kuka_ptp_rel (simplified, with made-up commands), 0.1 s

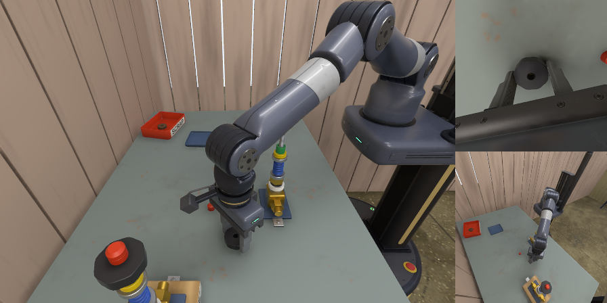R joints -39 77 33 1 71 0, 568 413 20, -1 0 -100, 63 -78 -1, 49. Torso joints 517. Base. Camera 567 712 444, 4 -83 -56, -100 -2 -3

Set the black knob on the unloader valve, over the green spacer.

PTP_REL {A1 0.19, A2 -2.71, A3 2.43, A4 0.28, A5 0.02, A6 -5.28}
GRIP(39.1)
